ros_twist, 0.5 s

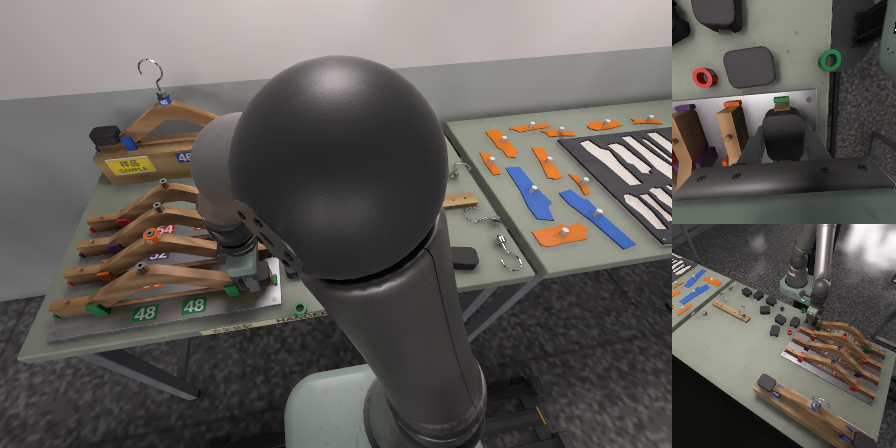R 338 260 57, 0 0 -100, -100 -1 0, 47. Base. Camera 7 138 625, 61 -10 -79, -16 -99 0

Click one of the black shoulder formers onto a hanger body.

twist: {linear: {x: 0.000, y: 0.000, z: 0.002}, angular: {x: 0.00, y: 0.00, z: 0.00}}
gripper: {position: 0.037}
cmd_vel: {linear: {x: 0.000, y: 0.000}, angular: {z: 0.000}}
